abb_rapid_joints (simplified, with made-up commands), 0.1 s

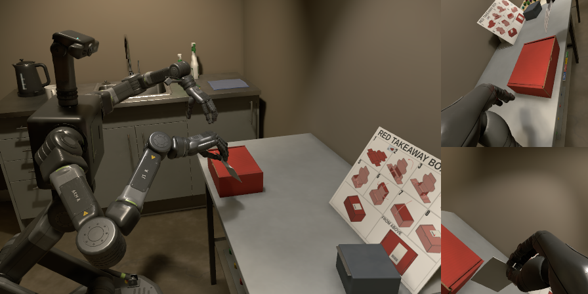R joints 50 57 -35 135 29 -59 49, 504 -174 1047, 61 20 -76, 72 25 64, 0, tips 15 40 124, 21 52 125, 4 52 125, -13 47 122, -28 49 109. L joints 97 66 -73 110 96 -71 3, 470 249 1030, 0 0 -100, -75 66 0, 96, tips 15 12 123, 20 -102 125, 4 -106 125, -13 -106 121, -28 -104 102. Torso joints 242. Base. Camera 382 -1201 1530, 11 91 -40, 99 -13 -3
T_ROB_R: MoveAbsJ [50.3,57.2,-35.3,134.7,28.6,-59.2,48.8], v10, fine, tool0;
T_ROB_R: g_MoveTo 0.0;
T_ROB_R: Set_thumb [15.3,39.9,123.8];
T_ROB_R: Set_index [21.3,52.2,124.8];
T_ROB_R: Set_middle [3.7,51.8,125.2];
T_ROB_R: Set_ring [-12.9,46.9,121.6];
T_ROB_R: Set_little [-27.6,49.1,109.4];
T_ROB_L: MoveAbsJ [97.3,66.5,-72.7,109.6,95.8,-71.0,3.4], v10, fine, tool0;
T_ROB_L: g_MoveTo 96.0;
T_ROB_L: Set_thumb [14.8,12.4,122.9];
T_ROB_L: Set_index [20.5,-101.9,125.4];
T_ROB_L: Set_middle [4.4,-106.3,125.2];
T_ROB_L: Set_ring [-12.9,-106.4,121.5];
T_ROB_L: Set_little [-28.3,-104.4,102.2];
Set_torso [242.0];
Set_base [0.0,0.0,0.0];

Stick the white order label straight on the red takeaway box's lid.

T_ROB_R: MoveAbsJ [44.5,53.4,-34.5,136.0,13.9,-58.7,53.5], v300, fine, tool0;
T_ROB_R: g_MoveTo 0.2;
T_ROB_R: Set_thumb [15.2,43.2,122.7];
T_ROB_R: Set_index [20.2,48.2,123.9];
T_ROB_R: Set_middle [3.9,50.4,124.3];
T_ROB_R: Set_ring [-12.9,46.8,121.6];
T_ROB_R: Set_little [-27.7,49.0,109.4];
T_ROB_L: MoveAbsJ [98.0,59.2,-73.1,105.1,95.0,-73.0,2.9], v300, fine, tool0;
T_ROB_L: Set_thumb [14.7,12.5,123.3];
T_ROB_L: Set_index [20.6,-106.5,123.4];
T_ROB_L: Set_middle [4.4,-106.5,125.2];
T_ROB_L: Set_ring [-12.8,-106.4,121.5];
T_ROB_L: Set_little [-28.6,-104.8,102.2];
